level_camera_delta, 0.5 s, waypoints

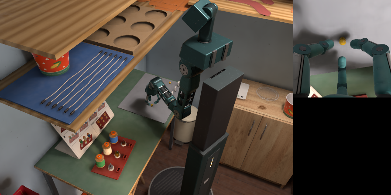R 46 1290 1416, 0 100 0, 35 0 -94, 39, tips 0 -28 152, 24 14 152, -24 14 152. Base. Camera 2223, 1 66 75, 100 -1 0

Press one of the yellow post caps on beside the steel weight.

R503511502501500500497t500503500i498499500m502499500 B500500499
